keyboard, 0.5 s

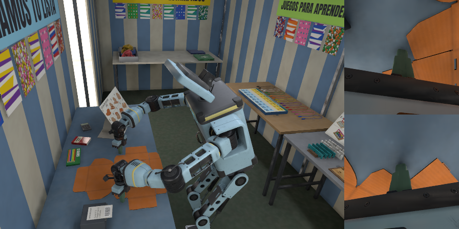R -322 1029 1392, -1 100 5, 39 -4 92, 0. L -230 1029 961, 1 100 -5, 40 5 92, 0. Base. Camera 1041, 2 46 89, 100 -4 0

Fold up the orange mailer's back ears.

R> d4 r3 s13 L> a1 r3 w11
